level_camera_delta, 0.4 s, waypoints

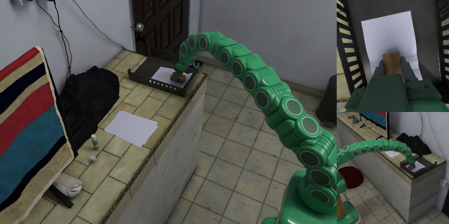R 36 1096 1371, -31 94 16, 45 -1 89, 44. Camera 1132, -1 71 71, 100 1 0

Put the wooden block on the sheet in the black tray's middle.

R503508499500500500490
